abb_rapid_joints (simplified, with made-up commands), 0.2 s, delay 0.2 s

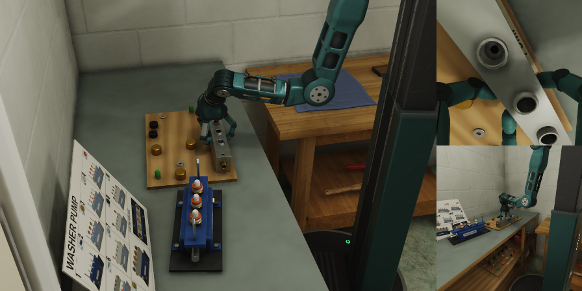R joints -3 5 96 -32 -76 -127, 452 -38 50, -1 0 -100, -65 76 1, 42, tips 0 -22 138, 38 22 146, -19 11 134. Torso joints 770. Base. Camera 333 1253 934, 6 -82 -57, -100 -7 -2
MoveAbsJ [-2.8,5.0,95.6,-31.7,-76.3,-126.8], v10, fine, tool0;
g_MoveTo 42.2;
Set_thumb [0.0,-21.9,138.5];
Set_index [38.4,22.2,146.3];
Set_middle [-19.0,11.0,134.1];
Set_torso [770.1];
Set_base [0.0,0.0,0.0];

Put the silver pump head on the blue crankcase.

MoveAbsJ [-2.9,6.5,108.0,-30.6,-87.8,-133.8], v300, fine, tool0;
g_MoveTo 24.8;
Set_thumb [0.0,-12.4,132.8];
Set_index [-1.9,-1.3,122.8];
Set_middle [-1.5,1.0,120.1];
Set_base [-0.1,0.0,0.0];
